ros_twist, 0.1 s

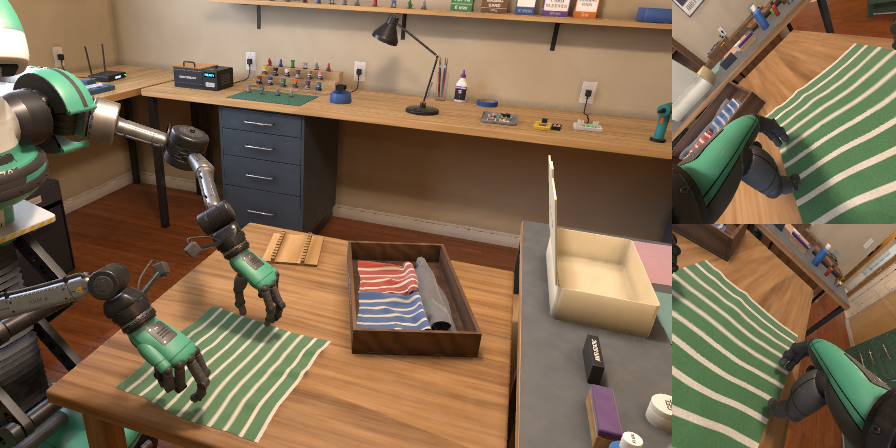R 635 -95 782, 1 1 -100, 100 6 1, 52, tips 15 13 124, 23 81 125, 6 80 125, -10 40 66, -22 39 60. L 632 149 782, 1 -2 -100, -100 2 -1, 52, tips 15 -13 124, 24 -80 125, 6 -81 125, -10 -41 66, -21 -39 59. Base. Camera 1146 -629 1425, -36 83 -42, 91 42 4

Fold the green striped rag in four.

right_twist: {linear: {x: 0.020, y: -0.001, z: -0.016}, angular: {x: 0.04, y: 0.05, z: -0.09}}
right_gripper: {position: 0.052}
right_thumb: {thumb_x: 0.000, thumb_y: 0.000, thumb_z: 0.000}
right_index: {index_x: 0.000, index_y: 0.000, index_z: 0.000}
right_middle: {middle_x: 0.000, middle_y: 0.000, middle_z: 0.000}
right_ring: {ring_x: 0.000, ring_y: 0.000, ring_z: 0.000}
right_little: {little_x: 0.000, little_y: 0.000, little_z: 0.000}
left_twist: {linear: {x: 0.024, y: -0.003, z: -0.024}, angular: {x: -0.05, y: 0.03, z: 0.05}}
left_gripper: {position: 0.052}
left_thumb: {thumb_x: 0.000, thumb_y: 0.000, thumb_z: 0.000}
left_index: {index_x: 0.000, index_y: 0.000, index_z: 0.000}
left_middle: {middle_x: 0.000, middle_y: 0.000, middle_z: 0.000}
left_ring: {ring_x: 0.000, ring_y: 0.000, ring_z: 0.000}
left_little: {little_x: 0.000, little_y: 0.000, little_z: 0.000}
cmd_vel: {linear: {x: 0.000, y: 0.000}, angular: {z: 0.00}}
